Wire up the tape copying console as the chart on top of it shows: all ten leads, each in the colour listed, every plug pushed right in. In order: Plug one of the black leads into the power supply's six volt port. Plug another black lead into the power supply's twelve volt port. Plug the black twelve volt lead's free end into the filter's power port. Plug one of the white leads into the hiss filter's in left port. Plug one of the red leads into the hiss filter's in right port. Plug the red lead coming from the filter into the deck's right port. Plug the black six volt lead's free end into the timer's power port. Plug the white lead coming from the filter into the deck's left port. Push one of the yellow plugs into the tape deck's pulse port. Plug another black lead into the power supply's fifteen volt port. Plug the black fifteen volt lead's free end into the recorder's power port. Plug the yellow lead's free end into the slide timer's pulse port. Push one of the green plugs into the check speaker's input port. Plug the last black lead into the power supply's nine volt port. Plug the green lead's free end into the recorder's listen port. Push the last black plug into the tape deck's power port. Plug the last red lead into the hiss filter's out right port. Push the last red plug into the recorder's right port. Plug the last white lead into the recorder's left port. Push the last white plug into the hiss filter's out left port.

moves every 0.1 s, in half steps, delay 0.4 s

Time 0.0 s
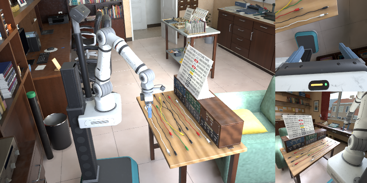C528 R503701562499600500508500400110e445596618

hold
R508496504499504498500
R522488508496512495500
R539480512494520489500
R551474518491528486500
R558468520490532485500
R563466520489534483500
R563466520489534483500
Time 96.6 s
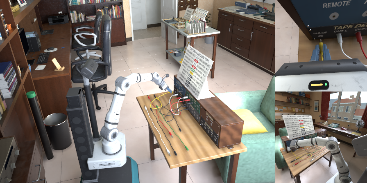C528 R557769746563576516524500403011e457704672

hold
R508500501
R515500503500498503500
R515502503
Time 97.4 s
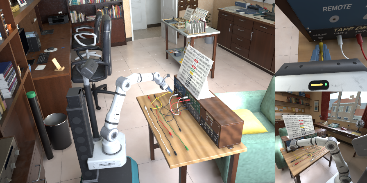C528 R559769747562577516525500403011e458704672

R522500505
R522500505
R525500505
R522500505
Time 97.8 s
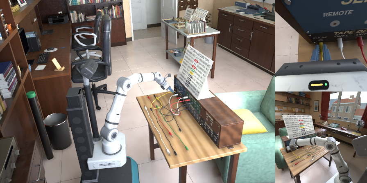C528 R561769747562577516525500403011e460705673

hold
hold
R510500502
R503500500502500493514
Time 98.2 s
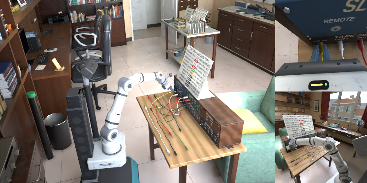C528 R563769748561578515524500403011e462707675

hold
hold
R500500500
R496496498
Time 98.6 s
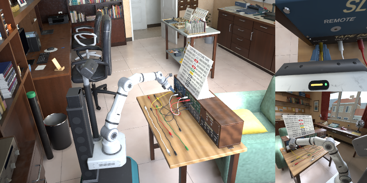C528 R563769748561578515524500403011e462707675

R482484497
R465470492500498500500
R451458491500488500500
R445458493500478500500
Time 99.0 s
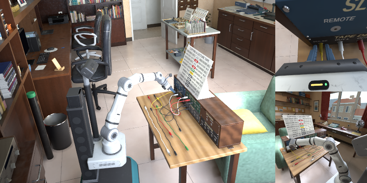C528 R564769748563576516524500403025e461707674

R452470498500470500500
R462484501498464501500
R471494503498462501500
R470496504501462502500
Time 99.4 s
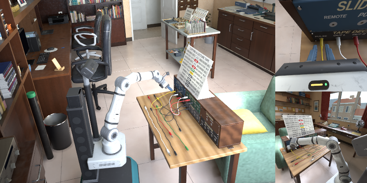C528 R556763746562576519530500405025e456703670

R470500504501462502500
R468500503500460500500
R468498503500460500500
R469500500500462500500
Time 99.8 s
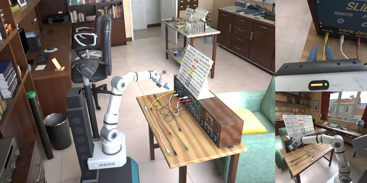C528 R548760747555577533552500415025e450699663

R468500503500462500500
R468500503500460500500
R468500503500460500500
R467500501499460498500
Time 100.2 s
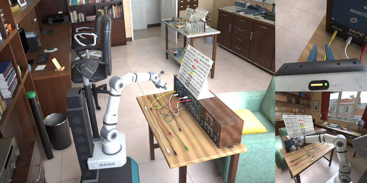C528 R542759747543577548574500432025e448697659

R467498501499462498500
R467498501500462500500
R466500500500460500500
R467500498500460500500
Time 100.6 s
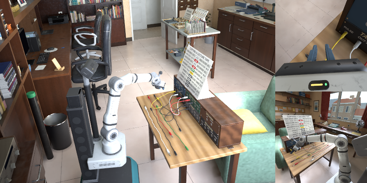C528 R535760748529576558589500455025e447696656

R467500498500462500500
R467502498500462500500
R467508498500464500500
R472516497498466501500
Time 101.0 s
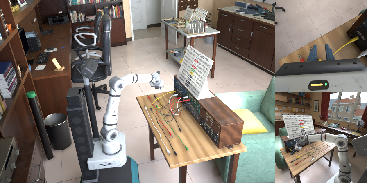C528 R528759747512576563598499481025e447696655

R477522498498472501500
R486522499500482500500
R492514499500490500500
hold
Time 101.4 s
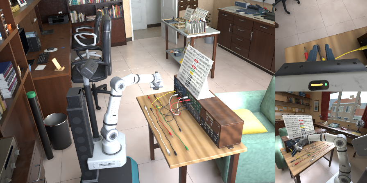C528 R522760747495576564600499508025e449697656

hold
R498518507500500500497
R499538514
R500554516
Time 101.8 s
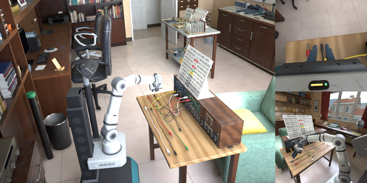C528 R519764747488577563598500520025e452698657

R500554510
R499548506
R500534503
R497518500
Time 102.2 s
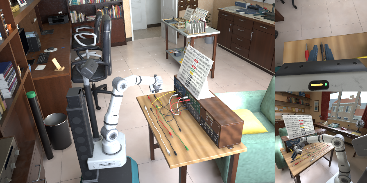C528 R519769749487577563598500520022e453698658

hold
R500500500
R500500500500500500479
hold
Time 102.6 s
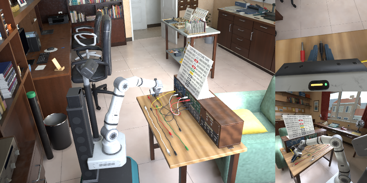C528 R519778750487577563598500520022e455700661

hold
hold
hold
hold
hold
